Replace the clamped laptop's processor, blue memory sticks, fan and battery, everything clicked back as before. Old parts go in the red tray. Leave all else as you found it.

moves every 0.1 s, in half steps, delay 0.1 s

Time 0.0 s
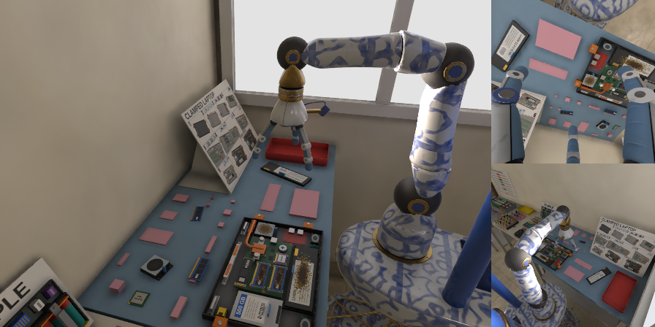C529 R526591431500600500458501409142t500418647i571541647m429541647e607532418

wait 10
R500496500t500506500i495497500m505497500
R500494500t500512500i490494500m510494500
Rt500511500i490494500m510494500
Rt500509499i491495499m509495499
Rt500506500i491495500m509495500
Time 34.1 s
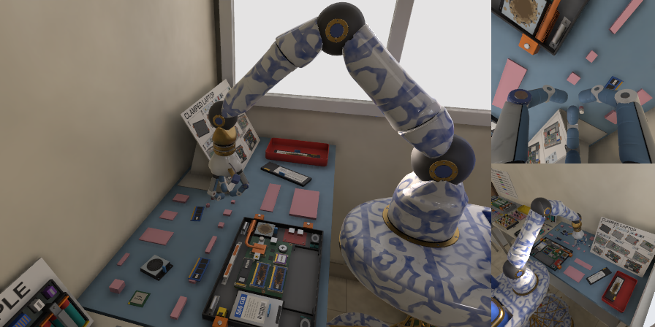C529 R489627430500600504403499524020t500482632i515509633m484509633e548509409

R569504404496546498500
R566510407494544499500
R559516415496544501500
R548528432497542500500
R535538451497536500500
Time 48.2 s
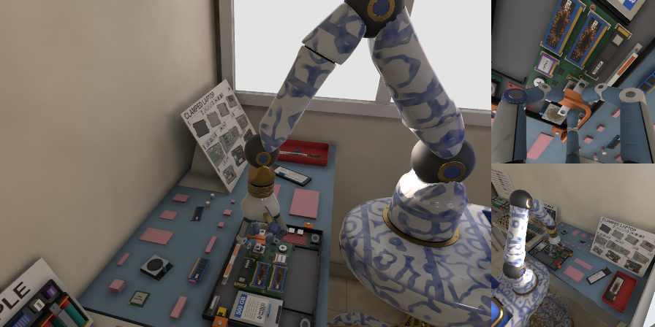C529 R508633394500600500403500526031t500477632i520511632m478512633e553502395

R427476516504502505500m505498497
R412490518504502505500
R403500520505502506500
R407510519505500506500
R422530515505500506500
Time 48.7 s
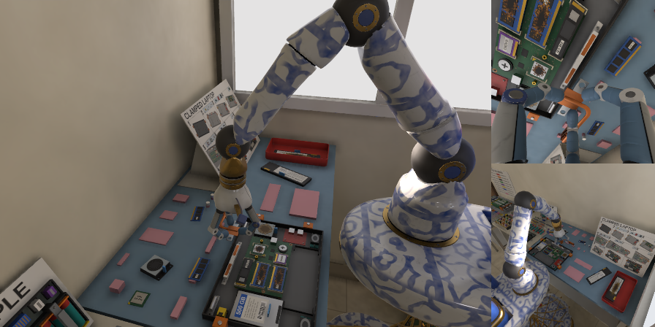C529 R488629398497600503404496527031t500477632i520511632m478512633e547507395

R442546511505500506500
R467546507
R488538502501502504500
R500532500
R502528499
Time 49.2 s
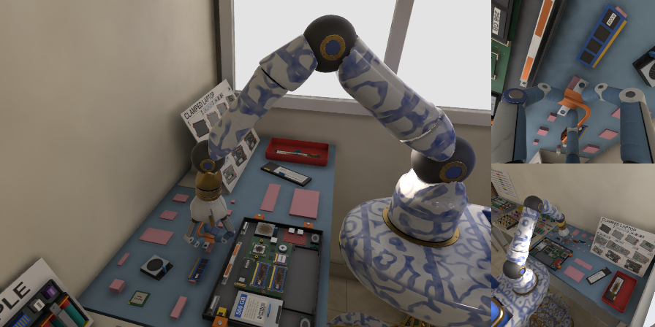C529 R475639401493600506404492528031t500477632i520511632m478512633e535518395

R500518500
hold
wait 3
Rt500501500i498500500m503499499
Rt500500499i499500500m501500500
Rt500499500i501500500m499501500
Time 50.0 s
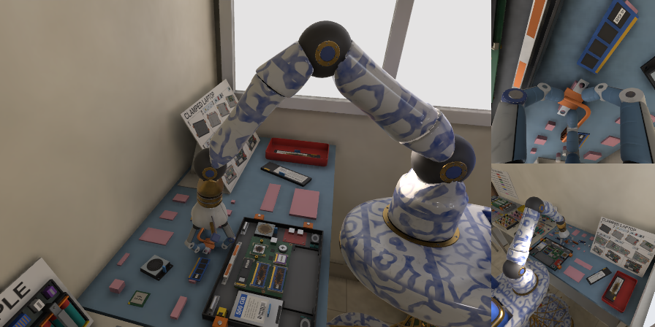C529 R475642401493600506404491528031t500477632i520511632m478511633e534519395

Rt500498500i502501500m498501500
Rt500497500i503502500m497502500
Rt500496500i503502500m497502500
Ri504502500
Rt500497501i503502500m499501500
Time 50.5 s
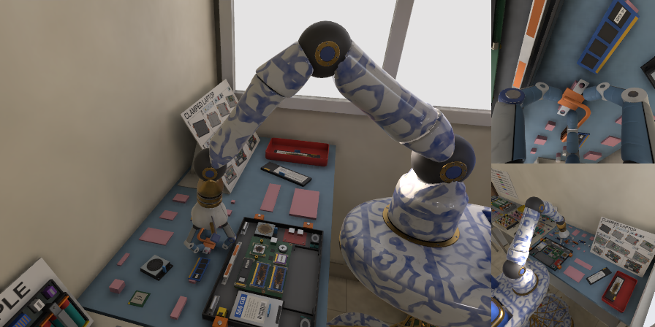C529 R475643401493600506404491528039t500473632i523512632m475513633e534519395

hold
Rm500501500
Ri500501500
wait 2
R502474499
R502446499
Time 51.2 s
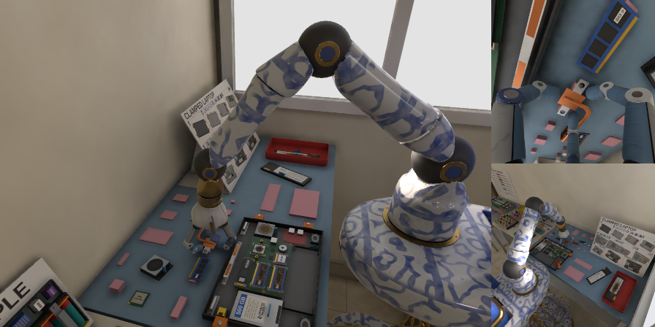C529 R475641401493600506404491528043t500470633i525515632m474515633e535518395

R501434502
R500440500
R499462498
R500486500
hold
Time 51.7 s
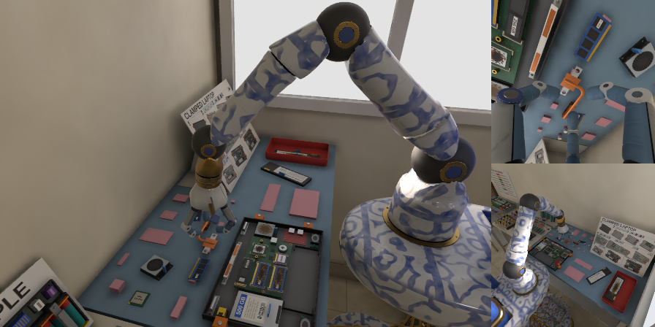C529 R475629401492600506404491528043t500470633i525515632m474515633e541512395

hold
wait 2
Rt500498502i502501502m498501502
Rt500488510i512507510m489507510
Rt500473514i528516515m472516515
Rt500461512i536521512m464521512
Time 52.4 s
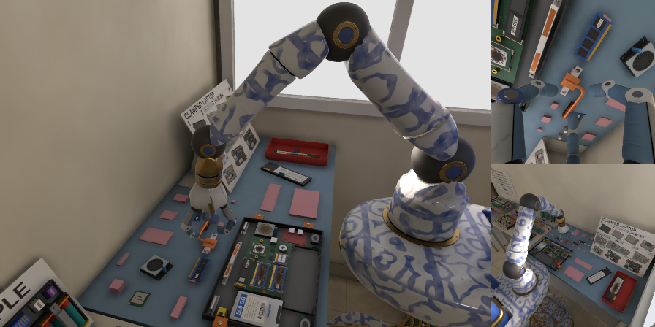C529 R475629401493600506404491528071t500457643i538522643m462522644e541512395

Rt500463504i532518504m468518503
Rt500476499i519511498m481511498
Rt500488498i508505498m491505498
Ri503502499
hold
